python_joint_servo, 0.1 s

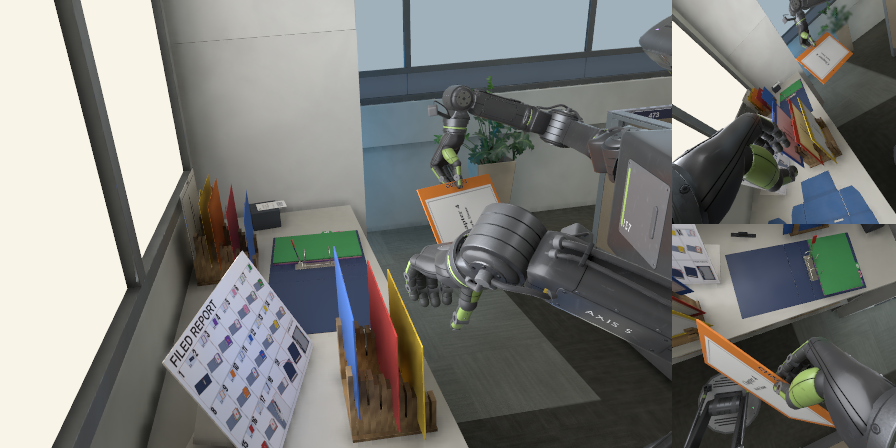R joints 72 82 -52 99 98 -101 58, 379 -407 335, -37 52 -77, 68 -41 -61, 0, tips 15 37 123, 21 49 124, 5 49 122, -12 48 121, -27 49 109. L joints 96 75 -78 100 130 -69 -46, 441 273 392, 9 -23 -97, -34 91 -25, 29, tips 15 -25 124, 21 -69 125, 4 -69 125, -12 -70 122, -27 -72 109. Torso joints 445. Base. Camera 488 887 775, 15 -91 -38, -99 -13 -7
right.servo_j([1.254, 1.437, -0.909, 1.726, 1.714, -1.760, 1.012])
right.gripper.move(0.000)
right.move_thumb(0.015, 0.037, 0.123)
right.move_index(0.021, 0.049, 0.124)
right.move_middle(0.005, 0.049, 0.122)
right.move_ring(-0.012, 0.048, 0.121)
right.move_little(-0.027, 0.049, 0.109)
left.servo_j([1.678, 1.309, -1.366, 1.738, 2.273, -1.210, -0.796])
left.gripper.move(0.029)
left.move_thumb(0.015, -0.025, 0.124)
left.move_index(0.021, -0.069, 0.125)
left.move_middle(0.004, -0.069, 0.125)
left.move_ring(-0.012, -0.070, 0.122)
left.move_little(-0.027, -0.072, 0.109)
torso.move(0.445)
base.move(0.000, 0.000, 0.000)

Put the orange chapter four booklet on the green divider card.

right.servo_j([1.254, 1.435, -0.910, 1.720, 1.715, -1.761, 1.009])
right.move_thumb(0.018, 0.072, 0.104)
right.move_index(0.018, 0.029, 0.112)
right.move_middle(0.005, 0.044, 0.120)
right.move_ring(-0.011, 0.044, 0.119)
right.move_little(-0.027, 0.049, 0.108)
left.servo_j([1.679, 1.307, -1.367, 1.736, 2.272, -1.209, -0.795])
left.move_index(0.021, -0.068, 0.126)
left.move_little(-0.027, -0.071, 0.109)
base.move(0.001, -0.002, 0.000)
